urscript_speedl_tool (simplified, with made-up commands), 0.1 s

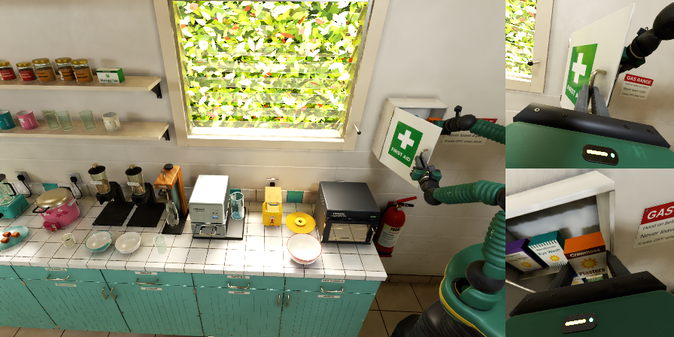R 979 644 1369, 4 51 86, 100 0 -5, 64. L 811 698 1134, 22 -11 97, 97 1 -22, 10. Base. Camera 2228, 0 55 83, 100 0 0

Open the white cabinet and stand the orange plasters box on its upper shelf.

right: speedl(in_tool([0.050, -0.003, 0.107, 0.00, 0.00, 0.00]), a=5)
right: rq_move(116)
left: speedl(in_tool([0.000, 0.000, 0.000, 0.00, 0.00, 0.00]), a=5)
left: rq_move(255)
set_base([0.000, 0.000, 0.00])
